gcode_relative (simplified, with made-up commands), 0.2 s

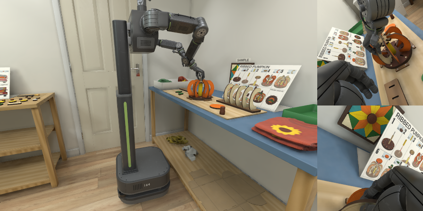R 522 -16 945, 7 -3 -100, 88 -47 7, 0, tips 13 33 104, 20 45 106, 5 46 105, -9 36 47, -18 35 42. L 489 218 1061, 0 0 -100, -34 94 0, 18, tips 13 -24 104, 20 -55 106, 6 -54 105, -8 -34 55, -18 -33 50. Base. Camera -157 -1122 1088, 26 92 -28, 96 -28 -1

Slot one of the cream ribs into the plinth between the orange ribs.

T1 G91 G1 X0.1 Y-0.8 Z-5.4 A-0.5 B-0.2 C0.5 S0.0
T2 G91 G1 X0.0 Y0.0 Z0.0 A0.0 B0.0 C0.0 S18.5
